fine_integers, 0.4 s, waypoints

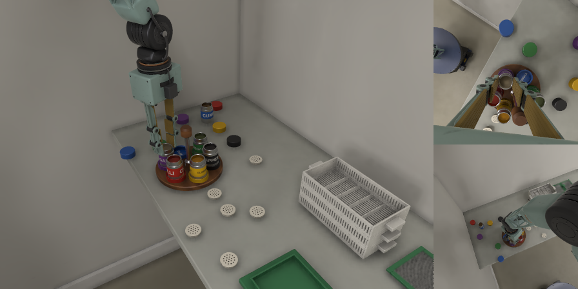R 697 261 102, 0 0 -100, 92 39 0, 42. Camera 406 -578 694, 40 72 -57, 86 -50 -3
69654,26132,10211,-17306,-26217,-23,4163

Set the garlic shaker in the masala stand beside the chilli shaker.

69640,26102,10123,-17317,-26213,-61,5660
